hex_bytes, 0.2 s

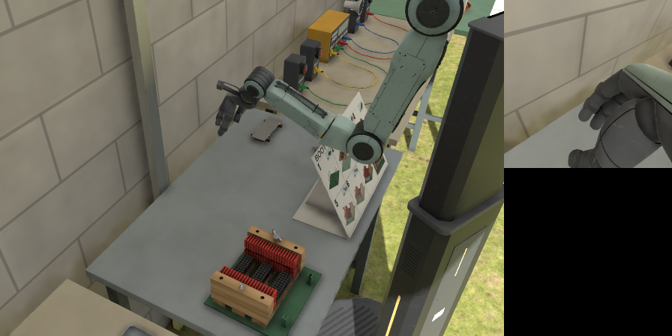R -86 903 1324, -41 91 -12, -4 12 99, 40, tips 20 26 148, 30 85 150, 8 85 150, -13 48 80. Base. Camera 1942, 1 63 78, 100 -1 0

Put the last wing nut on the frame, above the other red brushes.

69F9BA78E7167F1AB0A6F800800800800800800800800800800800800800800800
